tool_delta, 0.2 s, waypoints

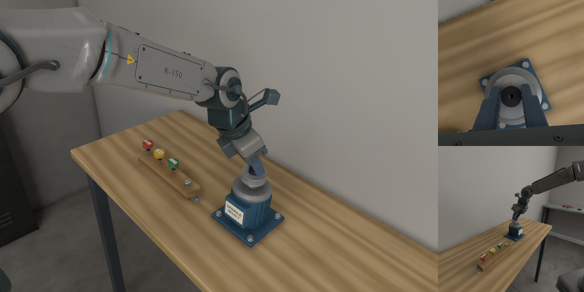R 100 414 552, 42 88 21, 43 1 -90, 24. Base. Camera 1437, 3 55 83, 100 -5 0

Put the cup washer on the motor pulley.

R497501504500499500516 B500500500
